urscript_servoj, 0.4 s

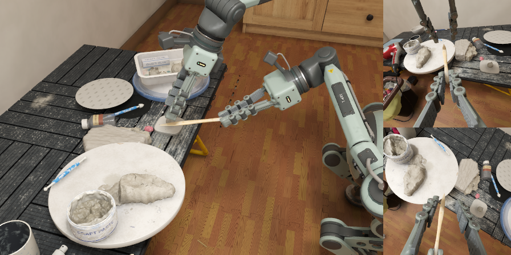R joints 80 -10 -81 50 59 -72 41, 707 181 501, 40 15 -90, 35 -94 0, 40. L joints 39 29 -69 114 -15 -101 85, 589 138 461, 80 36 -48, 42 -91 1, 9. Torso joints 17. Camera 475 809 972, 23 -75 -63, -96 -28 -1
servoj([1.3929, -0.1749, -1.4135, 0.8647, 1.0295, -1.2542, 0.7099]) # right
rq_move(166) # right
servoj([0.6815, 0.5064, -1.2013, 1.9980, -0.2607, -1.7658, 1.4898]) # left
rq_move(236) # left
set_torso([0.017])

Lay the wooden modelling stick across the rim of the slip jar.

servoj([1.4103, -0.0153, -1.3884, 0.9598, 1.0801, -1.2709, 0.6302]) # right
servoj([0.6734, 0.5975, -1.1480, 2.0025, -0.2157, -1.6784, 1.4773]) # left
rq_move(242) # left
